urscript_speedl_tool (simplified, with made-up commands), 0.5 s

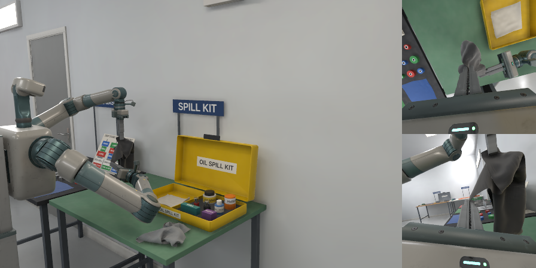R -508 468 1842, -73 -21 66, 59 30 75, 2. L -475 328 1934, 0 100 0, 64 0 -77, 3. Base. Camera 697, 0 16 99, 100 1 0

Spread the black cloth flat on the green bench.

right: speedl(in_tool([0.000, 0.000, 0.000, 0.00, 0.00, 0.00]), a=5)
right: rq_move(254)
left: speedl(in_tool([0.001, -0.002, 0.000, 0.00, 0.00, 0.00]), a=5)
left: rq_move(243)
set_base([0.000, 0.000, 0.000])
